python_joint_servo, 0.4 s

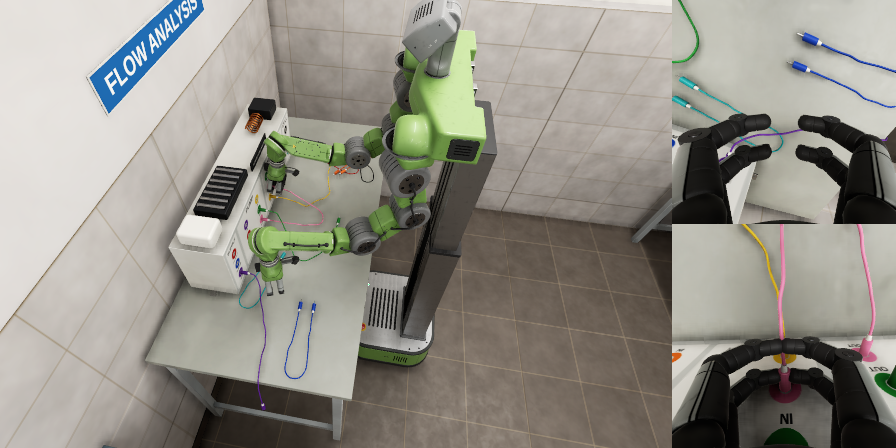R joints -12 11 31 66 134 125 58, 573 -98 114, 11 0 -99, 0 100 0, 0, tips 18 -6 131, 18 4 131, -18 11 131, -18 -11 131. L joints 24 -14 57 67 124 143 31, 450 359 138, 0 -1 -100, -36 93 -1, 26, tips 18 21 130, 18 -21 131, -18 -21 131, -18 21 130. Torso joints 843. Base. Camera 136 975 1284, 11 -62 -78, -98 -17 0
right.servo_j([-0.212, 0.186, 0.533, 1.149, 2.347, 2.188, 1.012])
right.gripper.move(0.000)
right.move_thumb(0.018, -0.006, 0.131)
right.move_index(0.018, 0.004, 0.131)
right.move_middle(-0.018, 0.011, 0.131)
right.move_ring(-0.018, -0.011, 0.131)
left.servo_j([0.416, -0.242, 1.000, 1.171, 2.163, 2.501, 0.542])
left.gripper.move(0.026)
left.move_thumb(0.018, 0.021, 0.130)
left.move_index(0.018, -0.021, 0.131)
left.move_middle(-0.018, -0.021, 0.131)
left.move_ring(-0.018, 0.021, 0.130)
torso.move(0.843)
base.move(0.000, 0.000, 0.000)

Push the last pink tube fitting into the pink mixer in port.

right.servo_j([-0.214, 0.162, 0.556, 1.177, 2.334, 2.207, 1.002])
right.gripper.move(0.031)
right.move_thumb(0.018, -0.025, 0.130)
right.move_index(0.018, 0.025, 0.130)
right.move_middle(-0.018, 0.024, 0.130)
right.move_ring(-0.018, -0.024, 0.130)
left.servo_j([0.231, -0.235, 1.003, 1.156, 2.179, 2.479, 0.440])
left.move_ring(-0.018, 0.021, 0.131)
